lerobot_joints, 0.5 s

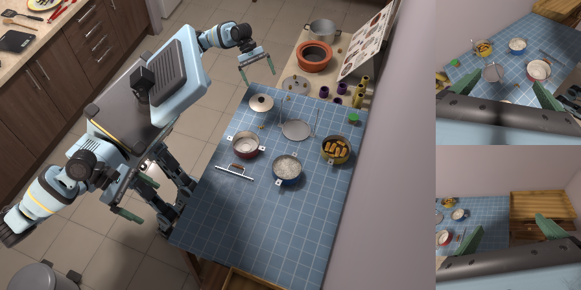R joints 40 105 44 132 -73 77 34, 379 -308 453, 78 17 -60, 30 -95 12, 110. L joints -28 55 89 133 112 -73 142, 330 449 257, 68 -40 -62, -65 -72 -25, 110. Torso joints 384. Base. Camera 861 -535 1376, -37 44 -82, 84 54 -9
{"right_j1.pos": 40.4, "right_j2.pos": 105.2, "right_j3.pos": 44.3, "right_j4.pos": 131.8, "right_j5.pos": -73.1, "right_j6.pos": 76.6, "right_j7.pos": 34.5, "right_grip.pos": 100, "left_j1.pos": -28.2, "left_j2.pos": 54.7, "left_j3.pos": 88.8, "left_j4.pos": 132.8, "left_j5.pos": 111.7, "left_j6.pos": -73.0, "left_j7.pos": 142.2, "left_grip.pos": 100, "t1.pos": 384.2, "forward.pos": 0.0, "left.pos": 0.0, "turn_left.pos": 0.0}

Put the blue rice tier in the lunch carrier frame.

{"right_j1.pos": 40.5, "right_j2.pos": 105.1, "right_j3.pos": 44.4, "right_j4.pos": 131.8, "right_j5.pos": -73.1, "right_j6.pos": 76.6, "right_j7.pos": 34.4, "right_grip.pos": 100, "left_j1.pos": -28.2, "left_j2.pos": 54.7, "left_j3.pos": 88.8, "left_j4.pos": 132.8, "left_j5.pos": 111.7, "left_j6.pos": -73.0, "left_j7.pos": 142.2, "left_grip.pos": 100, "t1.pos": 384.2, "forward.pos": -8.8, "left.pos": -69.6, "turn_left.pos": -6.2}
